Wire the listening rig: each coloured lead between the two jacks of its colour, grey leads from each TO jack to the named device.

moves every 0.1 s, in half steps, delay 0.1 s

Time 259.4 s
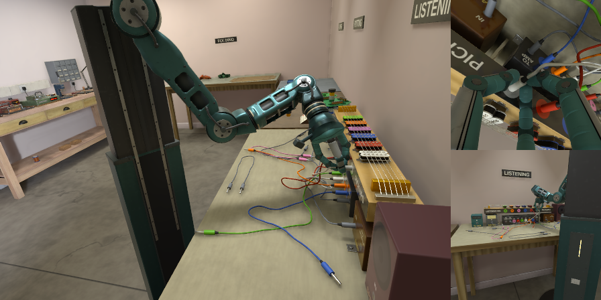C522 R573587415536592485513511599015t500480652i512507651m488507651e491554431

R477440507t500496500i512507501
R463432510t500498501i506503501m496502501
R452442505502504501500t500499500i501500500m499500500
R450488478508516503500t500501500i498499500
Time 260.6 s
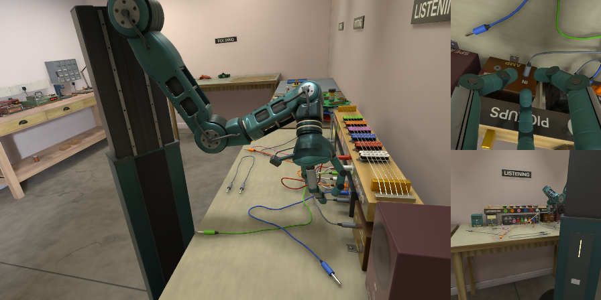C522 R552595385522597487560497580028t500478653i519511653m480511653e487557417

R480544426509538508500
R484534440507532507500
R490522460504522505500
R494512480501512503500
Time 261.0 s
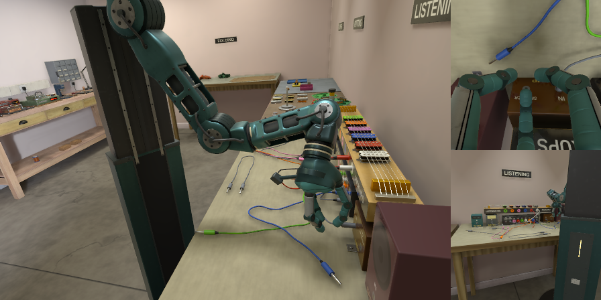C522 R548603372515598488577496564028t500478653i519511653m480511653e491554410

hold
hold
hold
hold
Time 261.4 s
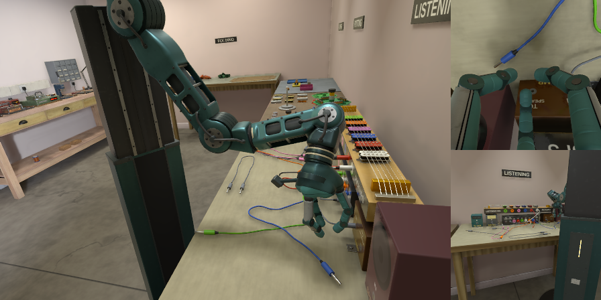C522 R548603371514598488578496562028t500478653i519511653m480511653e491553410

R499514494503506502500
R499530487504512505500
R499550476506522509500
R500562467510528511500
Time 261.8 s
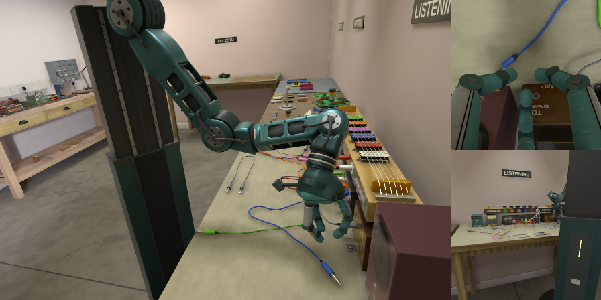C522 R548609369510599489583498555028t500478653i519511653m480511653e495551407

R499564468510528511500
R497556475506524509500
R497544486503514507500
R496530495
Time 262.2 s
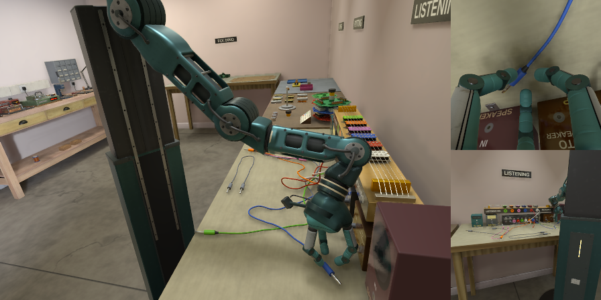C522 R547621363502600493591501541028t500478653i519511653m480511653e505540399

R497516501
R499506502
hold
R498504499500500500500i501501501
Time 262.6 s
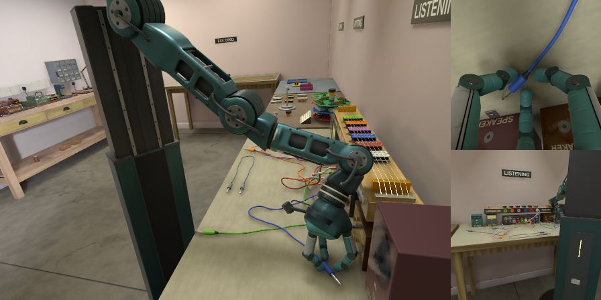C522 R547622364502600493591501541027t500478653i518510652m480511653e507538399

Ri502501501
hold
Rt500503500i499499501m503498500
Rt500505500i497498501m505497500
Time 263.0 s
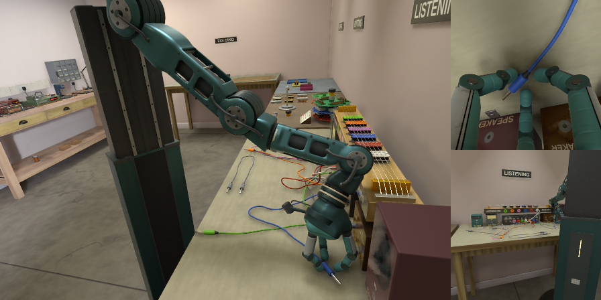C522 R547622364502600494591500540027t500478653i518511652m481511653e506539399

R500506500t500505500
Rt500505500i496498500m505497500
R498506499t500505500i496498500m505497500
Rt500500499i496498500m501499499
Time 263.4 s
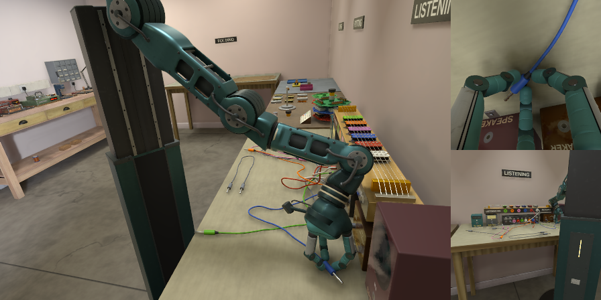C522 R547622364502600494591501540017t500483653i515509652m485508653e507538398

Rt500499499i496498500
Ri496498500m500500499
Rt500506498i496498498m508496497
Rt500514494i488493492m516490491
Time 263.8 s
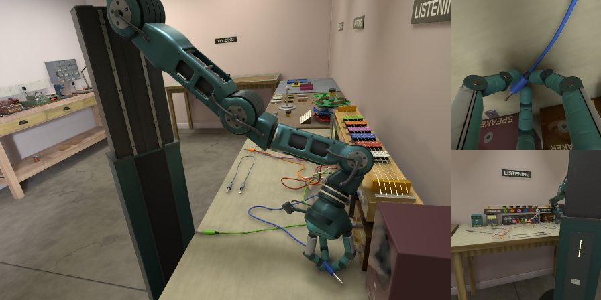C522 R547622364502600493591500540015t500482652i512507652m486508652e507538399

Rt500520490i480488486m524486485
Rt500521490i480488486m523486484
hold
Rm520489486
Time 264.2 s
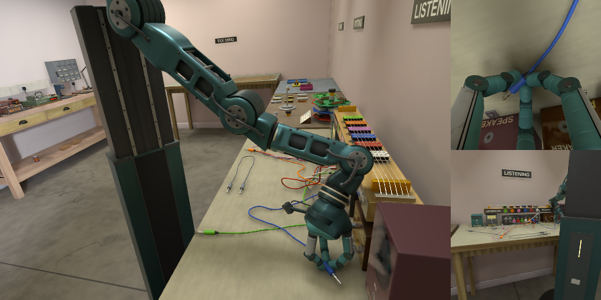C522 R547622364502600493591501540008t500483652i508505650m491505650e507538399

R497506501t500521489
hold
R497508501
hold
hold
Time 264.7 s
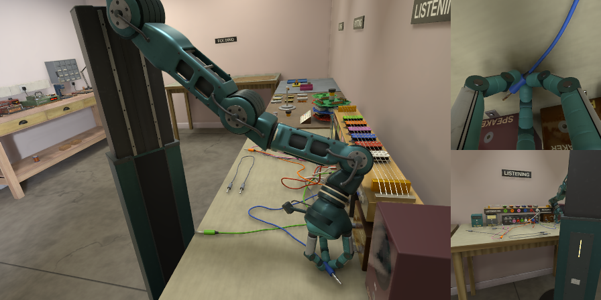C522 R547622364502600493591501540008t500483652i508505650m491505650e507538399

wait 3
R497504501
R498496499
R497484501501498498500
R498458503499492497500t500519491i486492491m517490489
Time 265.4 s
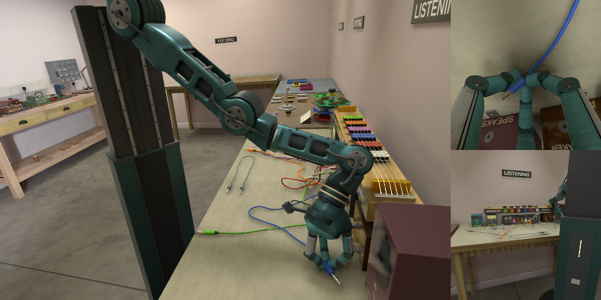C522 R547621363503600493591500541007t500483653i508504649m492505650e505540399

R495438511499488494500t500516492i490494493m513493492
R492430524496474491500t500517492i488493492m514492491
R488434537495460490500t500519491i486492491m516491489
R482438555492450490500t500521489i484491489m518489487
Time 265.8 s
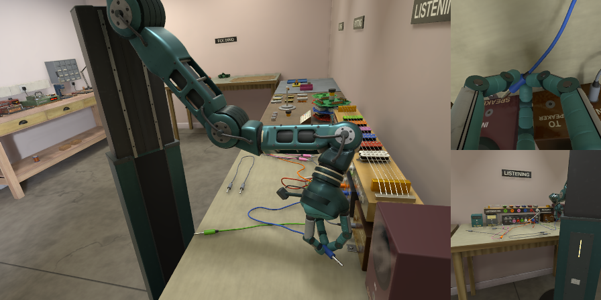C522 R546610366508599492585497552007t500482653i508504649m492505650e497548404

R478440569490446489500t500522489i483490488m519489486
R477442578489446491500t500522488
R479442582488446493500
R484446585489448495500
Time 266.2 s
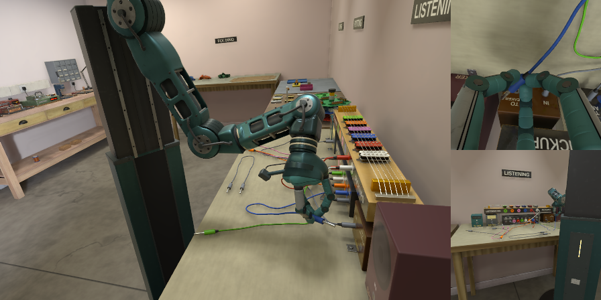C522 R542596383520598490556497583007t500482653i507504649m492504650e480560417

R491450586490450496500
R498456589492454497500
R506462591493458496500
R512470593495460497500
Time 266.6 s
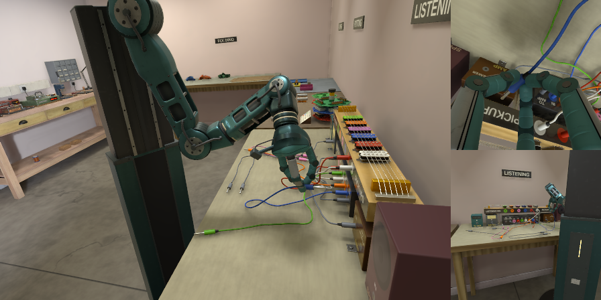C522 R542586401526596491526502596007t500482653i507504649m493504650e473562423

R518478594497464498500
R525482599498466499500
R532484603498470499500t500517492i491494494m512493492
R538486609499472497500
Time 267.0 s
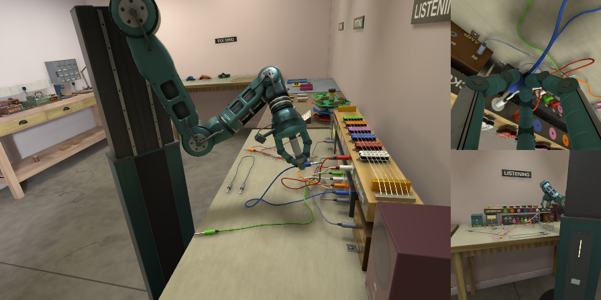C522 R547582421528596495502505600007t500482653i507504649m492504650e475561429

R545486616499476497500
R552480620500480496500t500518491i489493493m513492491
R557468619500482496500t500520490i487492491m515491489
R562484593501492503500t500522488i485491489m517489487
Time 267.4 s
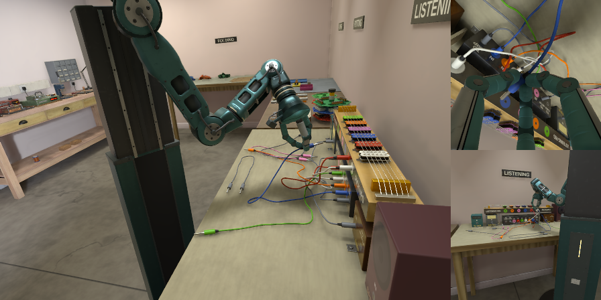C522 R557578446531595499487506599007t500482653i507504649m492504650e484556440

R565522555505508515500t500523488i484490488m518489487
R554550520507518523500
R536550499506518520500m518489487
R516534493504512512500
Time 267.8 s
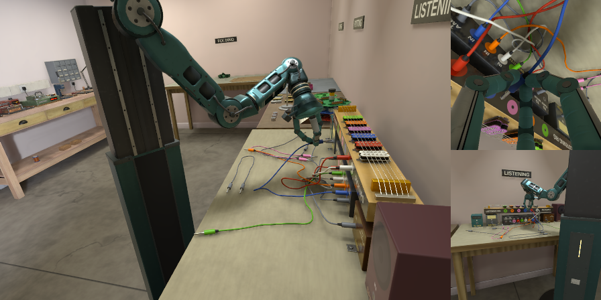C522 R567585453519598499495502600007t500482653i507504649m493504650e498547445

R503514495504506505500
Rt500520490i488492492m515491490
Rt500517492i491494494m512492492
R500500500i491494494m512492492
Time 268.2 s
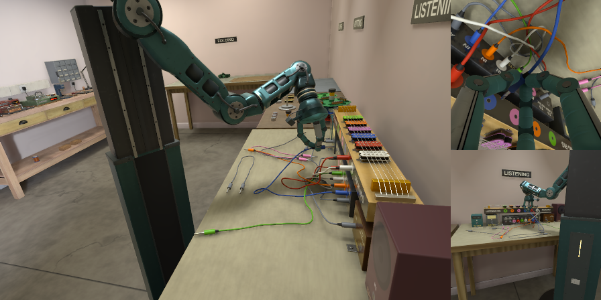C522 R568586453517599500497500600007t500482653i507504649m493504650e499546445

Ri491494494m512492492
R508492498497500501500i491494493m512492492
R518478497494498501500
R525476497493502503500
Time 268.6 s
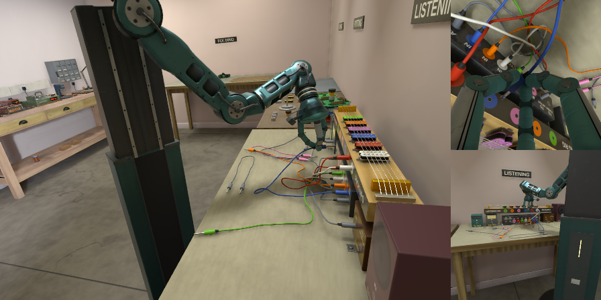C522 R570585452516599499497502600007t500482653i507504649m493504650e501545446

R530488493496508507500i491494494m511492492
R527508491499514509500
R521524489504518509500
R516526489504514505500
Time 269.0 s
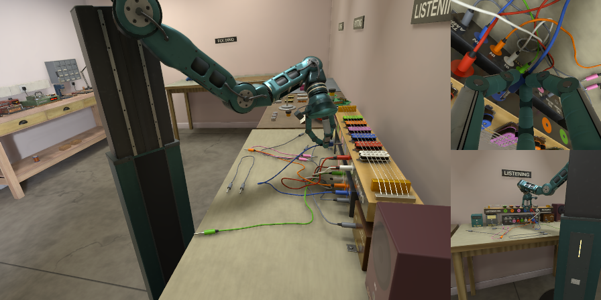C522 R574585451511599496503504600007t500482653i507504649m493504650e507539447

R518512490502508501500
R521502492501502498500
R522498495499500497500i491493494m511492492
R517498496499500497500i491493494m511492492
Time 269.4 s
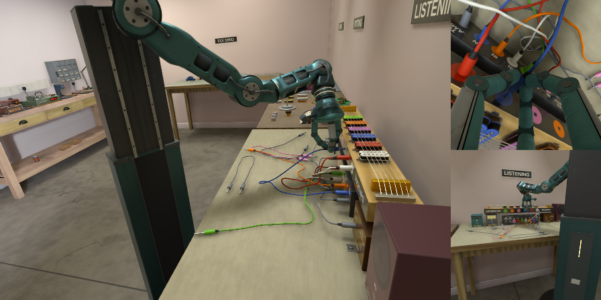C522 R578587449510599497508502600007t500482653i507504649m493504650e512533446

Rt500519491i490493494m512491492
R509498496t500520490i488491492m515490490
Rt500522488i486490490m517489488
Rt500523488i485490489m518488487
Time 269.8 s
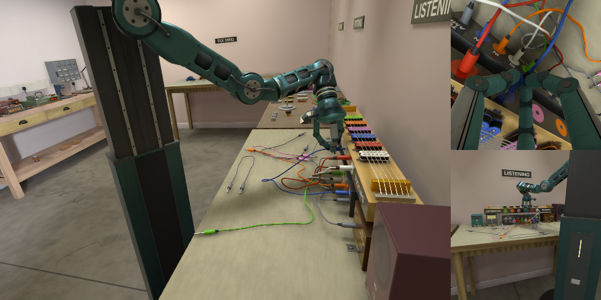C522 R580587449510599497508502600007t500482653i507504649m493504650e513532446

Rt500523487i485490489m518488486
Ri485490489m518488486
R503500499t500512495i492495495m509494494
R501500498t500500501i500500501m501500500
R500500500t500499500i501500500m499500500
R500500500498500499500t500499500i501501500m498501500
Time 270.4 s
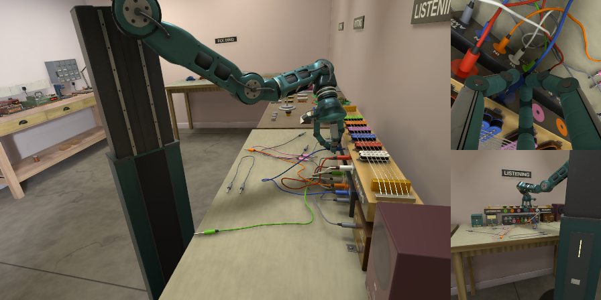C522 R580587449511599497509502600009t500481654i508505650m492504651e513533446

R500502500497500493500t500499499i502501499m498501500
R497502501494500487500t500498499i502501500m497502500
R494504501491502480500t500497499i503502500m497502500
R493504503488502474500
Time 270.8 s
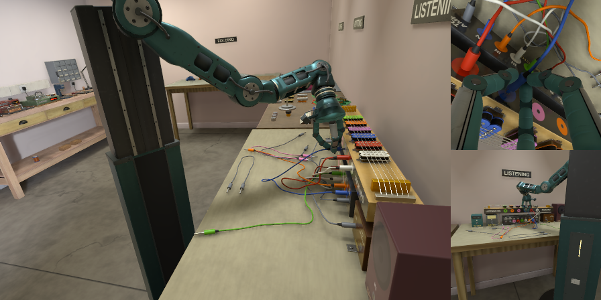C522 R580587449517598494509505599013t500478653i510506649m490506651e509537447

R492506502487502468500t500501500
R492508502485502467500t500501500i502501500
R494506501490502475500i501500500
R499502502494500487500i499500500
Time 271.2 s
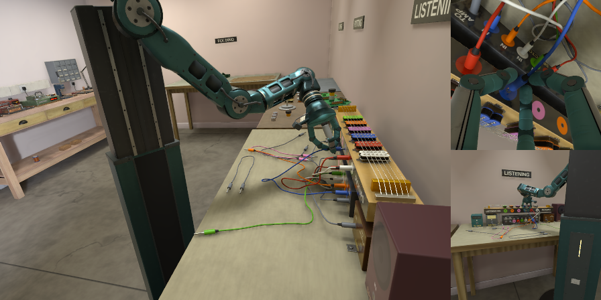C522 R579588449537592485512512599017t500478653i512507649m488507651e500545447

hold
Rt500501500i502501502m497502501
Ri504502502m496502501
Rt500507500i500500503m501499502
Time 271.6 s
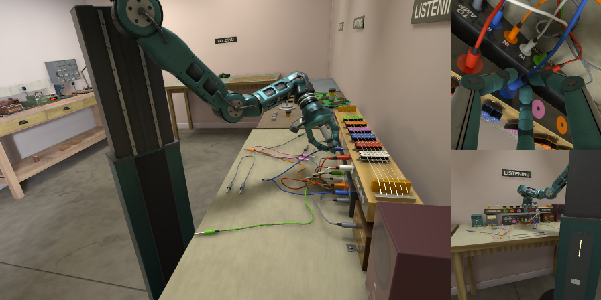C522 R579588449540590483513513598018t500478653i513507650m487508651e499545448

R499500497501500503500t500507499m502499501
R501500498501498503500t500502499m503498501
Ri495497500m501500500
R500500500i494497499
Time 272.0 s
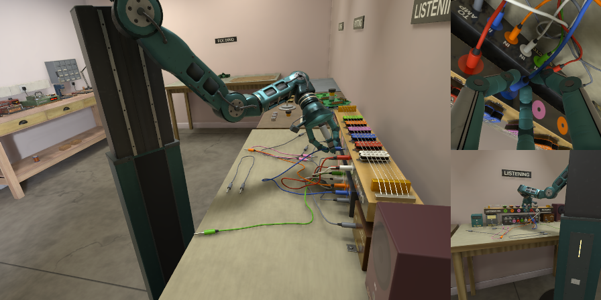C522 R579588449539590484512513599016t500482653i513507653m487507653e499545447

hold
Rt500506497i494497496m507496496
Rt500516493i484491489m518490489
R502500501502500501500t500523488i476486481m526485481
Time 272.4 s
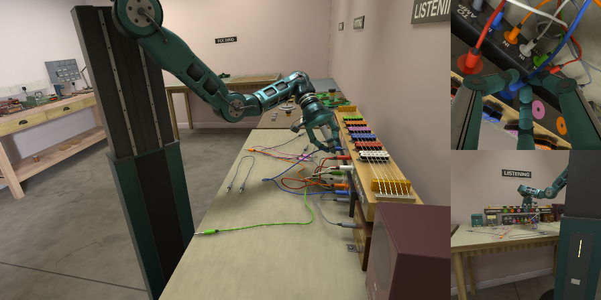C522 R579588449539591484512513599013t500481652i509505653m488507652e499545447

R504498500501502506500t500524487i474485479m527485480
R510498499501502506500
R518498497t500521489i478487483m522487484
R522498495t500522488i477487482m524486482
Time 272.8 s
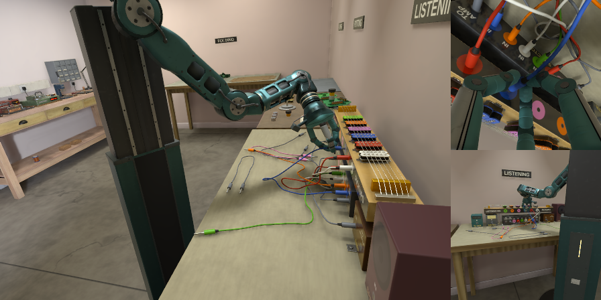C522 R580588449536592484512512599007t500482652i507504651m491505651e502543448

R528498494t500523487i476486480m525486481
R529498492501500498500
hold
hold
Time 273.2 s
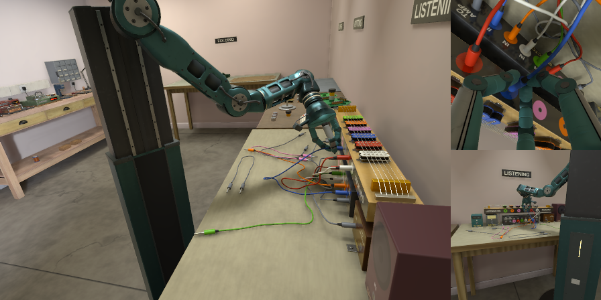C522 R581588449535592484512512599007t500482652i507504651m492505650e504541448

hold
hold
hold
hold
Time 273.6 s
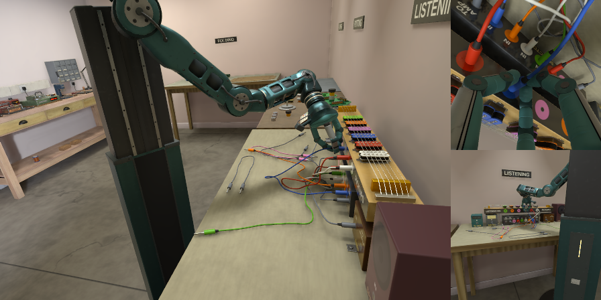C522 R582588449536592484512512599007t500482652i507504651m492505650e504541448

R520498494
R526500493
hold
R520498494
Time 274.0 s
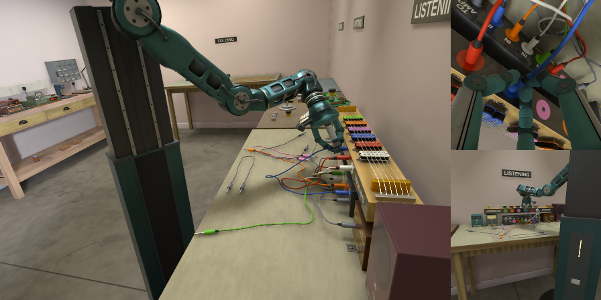C522 R583588448535592484512512599007t500482652i507504651m492505650e505540448

hold
hold
hold
Rt500521489i478487483m521488484
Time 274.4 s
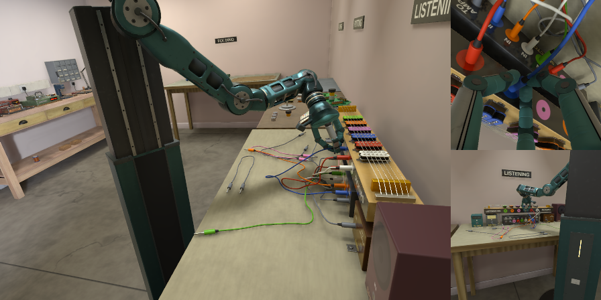C522 R583588448535592484512512599007t500482652i507504651m492505650e505540448

Rt500511494i491495492m509495493
Rt500500499i506504500m495503500
Rt500496500i512507501m489506502
Rt500496500i512507502m487507503
Rt500497501i509505502m485509505
Ri503502501m483510505
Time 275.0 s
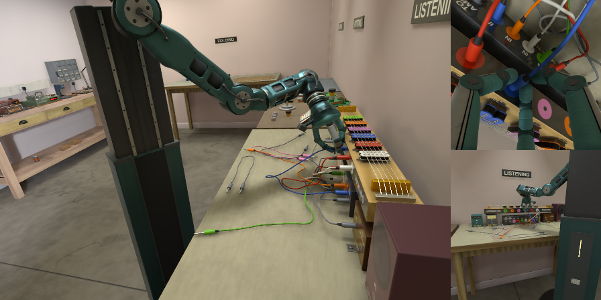C522 R584588448536592485512512599019t500478652i519511652m491505648e505540448

Rt500500501m482511506
R510498499t500501500i499499500m481511506
R502498501500502500500m479512506
R498494503m479512505
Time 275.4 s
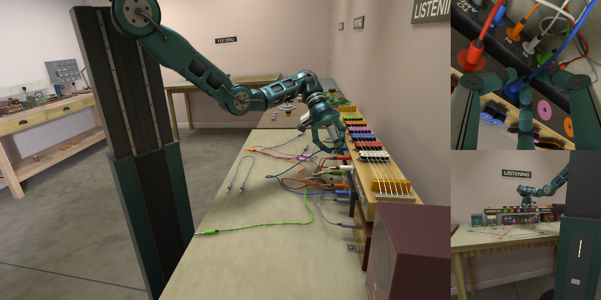C522 R583589448536592484512512599024t500477653i520512652m487508650e504541448

R500490504499502502500m481511504
R498472506m484509504
R493442507498504499500
R477430507498500496500
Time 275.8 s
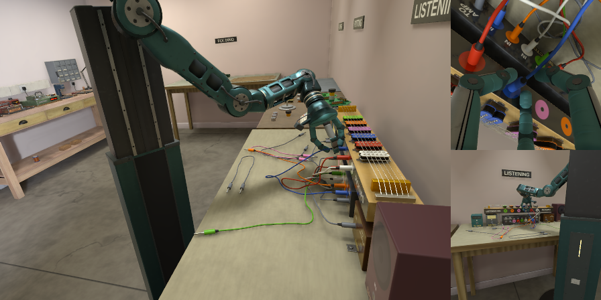C522 R581585449535592484512513598035t500478653i519511652m472516655e503541449

R457438508499494494500m498501500
R430466491501490491500m510494498
R408502463504496486500m513493497
R392530434508502484500m511493497
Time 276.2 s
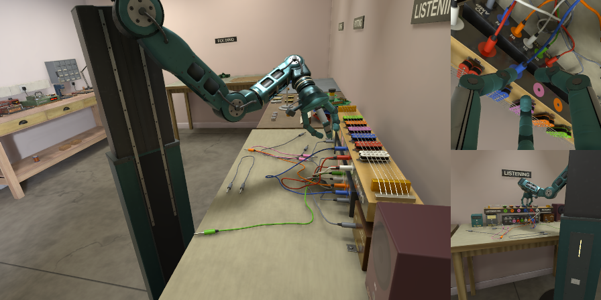C522 R571575449541590485509512599035t500478653i519511652m472516655e491551445

R392536416513510482500
R397534409517516485500
R397534409517522487500
R397532412517526492500
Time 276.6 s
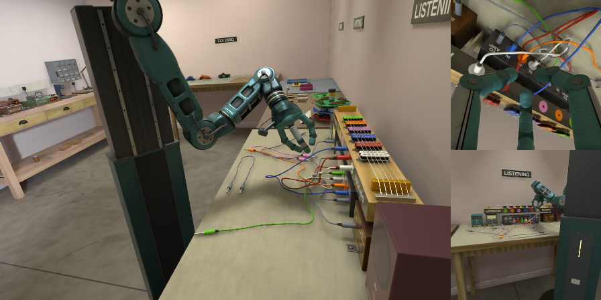C522 R549582432550586490518500598029t500478653i519511652m480512652e467563430

R396530413519528496500
R396530413520532498500
R397530412518536502500
R399530413516540505500
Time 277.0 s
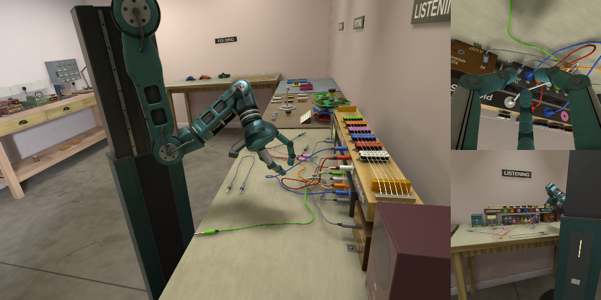C522 R528588414552585492538486592029t500478653i519511652m480512652e444565423

R399530413512542507500
R398532414510544511500
R400530415508546514500
R401530414507548519500
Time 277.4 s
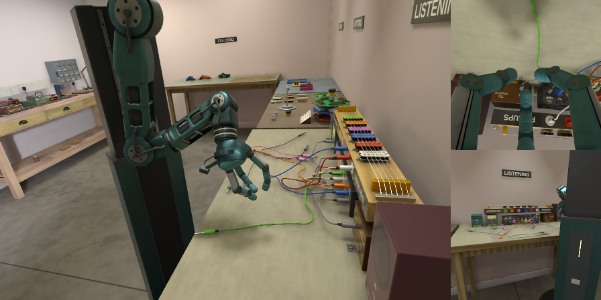C522 R507594396544589486564481575029t500478653i519511652m480512652e431563427

R401530414506548520500
R402530412507550523500
R403530413508550521500
R418526424507542519500
